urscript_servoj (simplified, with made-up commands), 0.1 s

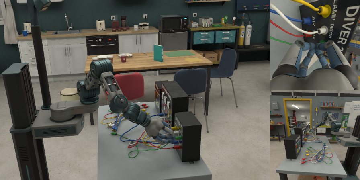R joints -5 69 44 97 -44 9 0, 648 -323 134, 76 0 -64, 46 -70 54, 4, tips 0 -13 156, 11 0 155, 0 10 156, -10 0 156. Torso joints 589. Base. Camera 345 -1525 862, 10 93 -35, 99 -11 -3
servoj([-0.0911, 1.2054, 0.7604, 1.6951, -0.7673, 0.1498, -0.0003])
rq_move(249)
set_thumb([0.000, -0.013, 0.156])
set_index([0.011, 0.000, 0.155])
set_middle([0.000, 0.010, 0.156])
set_ring([-0.010, 0.000, 0.156])
set_torso([0.589])
set_base([0.000, 0.000, 0.0000])

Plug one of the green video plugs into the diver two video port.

servoj([-0.0876, 1.2225, 0.7423, 1.7135, -0.7860, 0.1612, -0.0156])
rq_move(192)
set_thumb([0.000, -0.031, 0.158])
set_index([0.032, 0.000, 0.157])
set_middle([0.000, 0.031, 0.158])
set_ring([-0.031, 0.000, 0.158])
